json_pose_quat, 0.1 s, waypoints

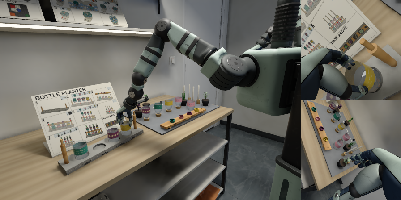R 389 -235 1132, 1 0 -100, 64 76 1, 81, tips 13 -10 103, 18 89 104, 3 90 105, -11 90 102. L 374 563 878, -3 1 -100, -75 -66 2, 47, tips 13 -10 105, 20 -69 105, 5 -70 105, -8 -36 47. Base. Camera -389 629 1218, 93 -25 -28, -28 -96 -5
{"right": {"position": [0.389, -0.235, 1.132], "rotation": [0.003, 0.343, 0.939, 0.002], "gripper": 0.081, "thumb": [0.013, -0.010, 0.103], "index": [0.018, 0.089, 0.104], "middle": [0.003, 0.090, 0.105], "ring": [-0.011, 0.090, 0.102]}, "left": {"position": [0.374, 0.563, 0.878], "rotation": [0.003, 0.911, -0.412, -0.015], "gripper": 0.047, "thumb": [0.013, -0.010, 0.105], "index": [0.020, -0.069, 0.105], "middle": [0.005, -0.070, 0.105], "ring": [-0.008, -0.036, 0.047]}, "base": [0.000, 0.000, 0.000]}

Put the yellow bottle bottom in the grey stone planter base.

{"left": {"position": [0.374, 0.563, 0.869], "gripper": 0.033, "thumb": [0.014, -0.023, 0.103], "index": [0.020, -0.064, 0.105], "middle": [0.005, -0.062, 0.103]}}
